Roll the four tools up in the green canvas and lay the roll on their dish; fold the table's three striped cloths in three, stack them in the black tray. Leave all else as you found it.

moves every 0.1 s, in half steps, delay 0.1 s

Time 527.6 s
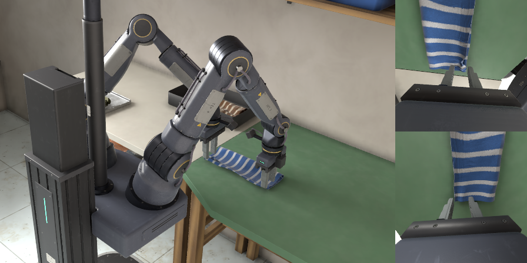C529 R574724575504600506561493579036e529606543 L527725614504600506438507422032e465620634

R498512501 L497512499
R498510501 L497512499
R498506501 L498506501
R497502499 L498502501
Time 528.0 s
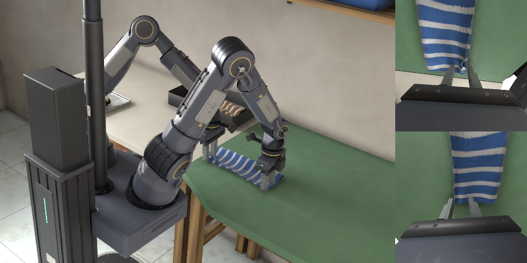C529 R574727575504600506561493579036e531607545 L527727614504600506437507422032e466621634

hold
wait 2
R498500501 L497500499
R498504501 L499504498500502500500
R497506499497500499500 L500508500
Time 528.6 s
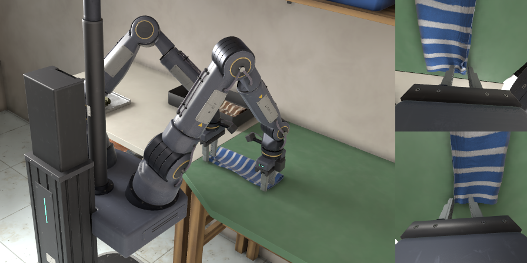C529 R574727575504600506561493579036e531607545 L527727614504600506438507422032e466621634

R497504499 L498506501
R498504501 L498506501
L498506501
R498504501500500500496 L498506501
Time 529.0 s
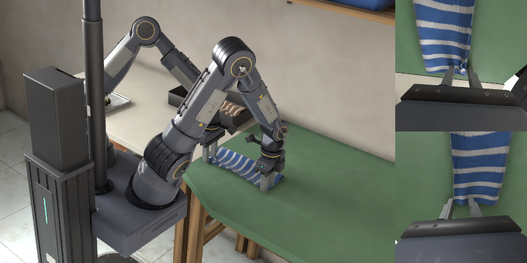C529 R574728575505600505561493579036e532607546 L527728614505600506437507423032e467622634

hold
hold
hold
hold
hold
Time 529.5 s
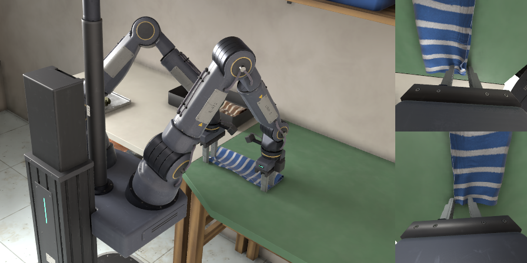C529 R574728575505600505561493579032e532607546 L527729614504600506437507423032e467622634

R497504499500500500496 L498504501498500501496
hold
hold
L496506500
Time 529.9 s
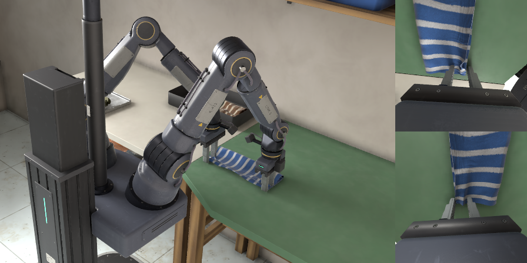C529 R574728575505600506561492579028e532607546 L527728614504600505437507423032e467622634

R495504498499500503496 L496506500500500500500
L495506498500500500495
hold
hold
